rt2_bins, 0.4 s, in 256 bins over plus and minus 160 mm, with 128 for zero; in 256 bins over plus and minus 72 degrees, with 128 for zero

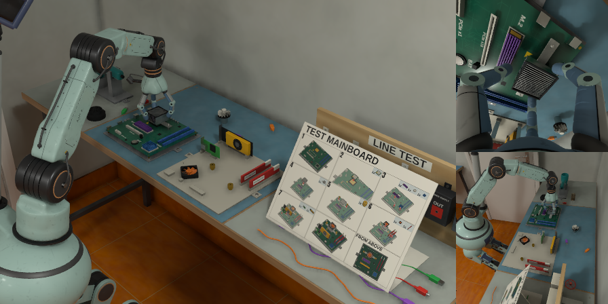R 520 210 56, 1 0 -100, 100 -1 1, 75, tips 0 -45 146, 39 23 147, -40 23 146. Base. Camera -658 -1385 1148, 58 61 -54, 72 -69 0

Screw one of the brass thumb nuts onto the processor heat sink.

0 127 127 168 128 128 128 165 128 139 128 120 123 128 135 124 128 128 128 128
